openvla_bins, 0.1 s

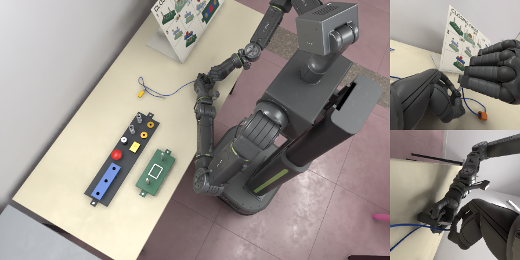R 58 -241 1391, -85 -7 52, -33 84 -44, 0, tips 15 33 91, 16 43 92, 6 37 53, -9 36 47, -18 35 43. L 63 -232 1439, 52 -54 66, 78 61 -12, 7, tips 16 -25 91, 15 -51 92, 5 -38 52, -9 -36 47, -18 -36 43. Base. Camera 1292, 8 -35 -94

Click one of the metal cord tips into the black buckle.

128 128 128 128 128 128 0 128 128 128 128 128 128 128 128 128 128 128 128 128 128 128 128 128 128 128 128 128 0 128 128 128 128 128 128 128 128 128 128 128 128 128 128 128 128 128 128
